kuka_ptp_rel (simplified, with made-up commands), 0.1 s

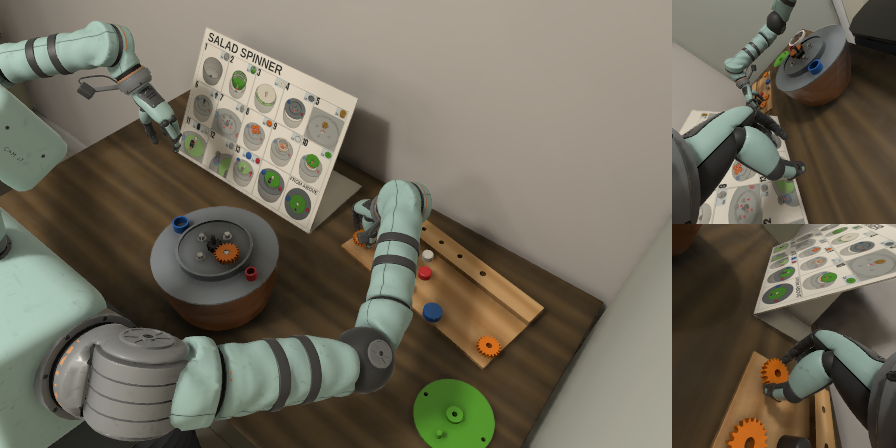R joints 62 42 -33 72 105 -84 -15, 623 -173 38, 0 0 -100, 42 91 0, 20, tips 13 17 105, 12 61 106, 6 37 55. L joints 64 77 -38 112 135 -82 -10, 465 206 172, 0 0 -100, -17 99 0, 24, tips 13 -14 104, 13 -64 105, 6 -36 62. Torso joints 188. Base. Camera -8 -572 878, 54 40 -74, 62 -78 3

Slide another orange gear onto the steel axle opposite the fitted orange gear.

R: PTP_REL {A1 -1.50, A2 1.26, A3 -0.63, A4 5.92, A5 -1.23, A6 0.58, A7 4.31}
R: GRIP(4.9)
R: SET_middle({middle_x 0.0, middle_y 0.0, middle_z -1.5})
L: GRIP(24.2)
